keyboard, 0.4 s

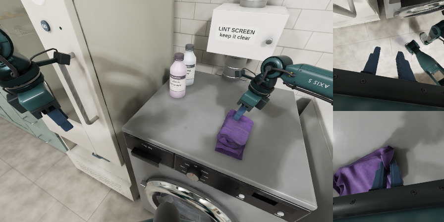R 268 400 438, -21 97 8, 69 9 72, 8. L -261 282 289, 13 98 12, 65 1 -76, 34. Base. Head 0 41. Camera 1277, 0 65 76, 100 0 0

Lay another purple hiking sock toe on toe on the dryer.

R> a20 r45 s39 i5 q7 l6 x3
